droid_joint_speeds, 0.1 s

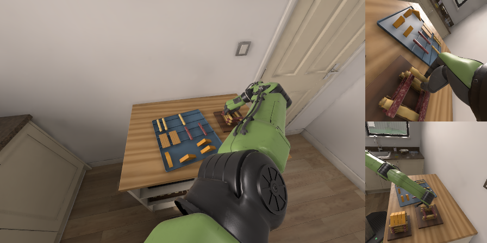R joints -55 87 30 78 39, 228 -716 75, 21 -18 -96, 66 75 0, 4, tips 15 32 124, 16 59 125, 6 44 67, -10 41 59. Torso joints 742. Base. Head -52 46. Camera 99 -64 618, 43 -55 -72, -79 -61 0

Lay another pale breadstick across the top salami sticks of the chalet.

[0.00, 0.00, 0.00, 0.00, 0.00, 0.93, 0.000, -0.022, 0.000, -0.001, 0.024, 0.000, 0.000, 0.000, 0.000, 0.000, 0.000, 0.000, 0.000, 0.000, 0.000, 0.00, 0.00, 0.00]
